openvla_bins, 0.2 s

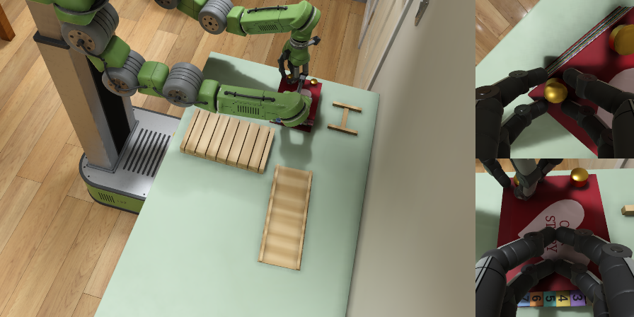R 192 -185 1467, 18 -21 96, 96 27 -12, 0, tips 19 -5 146, 18 8 146, -18 6 145, -18 -7 145. L 182 -283 1538, -6 52 85, 53 74 -41, 14, tips 19 15 147, 18 -15 146, -18 -14 146, -18 15 147. Base. Camera 1219, 6 -52 -85

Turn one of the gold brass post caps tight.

128 128 128 128 128 128 0 128 128 128 128 128 128 128 128 128 128 128 128 128 128 128 133 86 58 28 128 128 128 128 128 128 128 128 128 128 128 128 128 128 128
